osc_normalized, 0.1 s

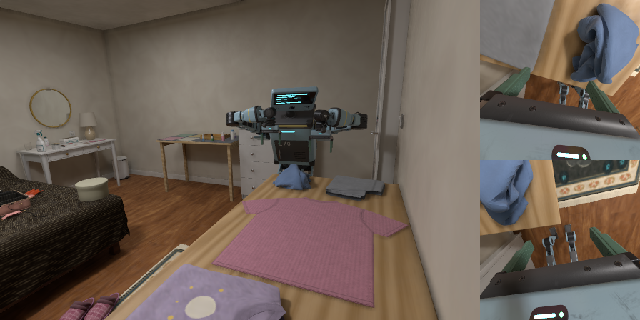R 423 -83 1007, 0 0 -100, 0 -100 0, 110. L 529 252 990, 0 0 -100, 0 -100 0, 110. Base. Camera 2177 370 1333, -91 -35 -24, -35 93 -4

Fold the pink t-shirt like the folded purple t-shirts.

[0.000, 0.000, 0.000, 0.000, 0.000, 0.000, -1.00, 0.000, 0.000, 0.000, 0.000, 0.000, 0.000, -1.00, 0.005, -0.015, 0.005]
